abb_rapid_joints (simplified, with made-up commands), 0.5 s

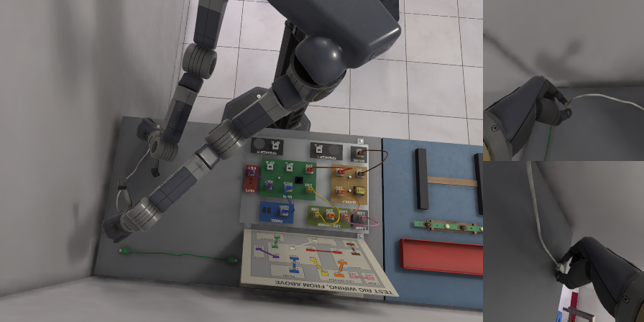R joints -36 49 -3 26 -38 -101 76, 495 -57 15, -40 -35 -85, 66 -75 0, 8, tips 15 30 124, 15 62 126, 6 43 74, -10 40 66, -21 39 60. L joints -3 57 27 40 0 -61 -20, 721 202 125, -2 -18 -98, -100 9 0, 3, tips 16 -33 125, 16 -58 126, 6 -44 66, -10 -42 58, -22 -41 53. Torso joints 649. Base. Camera 441 456 1206, -13 -20 -97, -86 52 1
T_ROB_R: MoveAbsJ [-35.6,49.3,-2.8,25.5,-37.9,-100.8,76.2], v10, fine, tool0;
T_ROB_R: g_MoveTo 7.6;
T_ROB_R: Set_thumb [14.9,30.1,124.0];
T_ROB_R: Set_index [15.2,62.2,126.1];
T_ROB_R: Set_middle [6.2,43.4,74.3];
T_ROB_R: Set_ring [-9.8,40.4,66.1];
T_ROB_R: Set_little [-21.2,39.2,59.6];
T_ROB_L: MoveAbsJ [-3.3,57.0,26.7,39.8,0.0,-61.5,-20.4], v10, fine, tool0;
T_ROB_L: g_MoveTo 2.9;
T_ROB_L: Set_thumb [15.8,-33.1,124.7];
T_ROB_L: Set_index [15.7,-57.9,125.9];
T_ROB_L: Set_middle [6.4,-44.1,65.5];
T_ROB_L: Set_ring [-10.2,-42.3,58.1];
T_ROB_L: Set_little [-21.6,-40.9,52.5];
Set_torso [649.1];
Set_base [0.0,0.0,0.0];

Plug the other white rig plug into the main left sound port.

T_ROB_R: MoveAbsJ [-35.7,49.4,-2.8,26.8,-37.9,-101.8,75.3], v20, fine, tool0;
T_ROB_R: g_MoveTo 0.0;
T_ROB_R: Set_thumb [15.0,36.9,123.5];
T_ROB_R: Set_index [16.6,51.7,124.4];
T_ROB_R: Set_middle [6.0,43.4,74.1];
T_ROB_R: Set_ring [-9.9,40.4,66.3];
T_ROB_R: Set_little [-21.0,39.1,59.9];
T_ROB_L: MoveAbsJ [-4.2,55.7,26.7,43.8,-0.7,-63.5,-18.3], v40, fine, tool0;
T_ROB_L: g_MoveTo 0.0;
T_ROB_L: Set_thumb [16.9,-40.1,123.0];
T_ROB_L: Set_index [16.8,-50.7,123.8];
T_ROB_L: Set_middle [6.3,-44.0,66.1];
T_ROB_L: Set_ring [-10.3,-42.5,58.1];
T_ROB_L: Set_little [-21.3,-41.0,52.4];
Set_base [-0.2,0.1,0.0];
